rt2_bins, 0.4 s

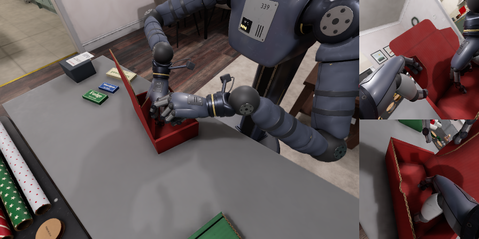R 492 -23 17, 2 1 -100, 69 72 2, 78, tips 15 0 124, 23 93 125, 6 93 126, -10 40 66, -22 39 60. L 536 97 136, 53 -36 -77, -64 42 -64, 52, tips 15 -13 124, 25 -81 126, 6 -80 125, -10 -40 66, -21 -39 60. Base. Camera 659 429 526, -30 -58 -75, -86 50 -5

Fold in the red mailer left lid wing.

0 128 128 128 128 128 128 46 128 128 128 128 128 128 128 129 128 128 128 128 128 128 128 123 139 128 128 130 124 113 128 128 128 127 128 128 128 128 128 128 128 128 128 128 128 128 128 128
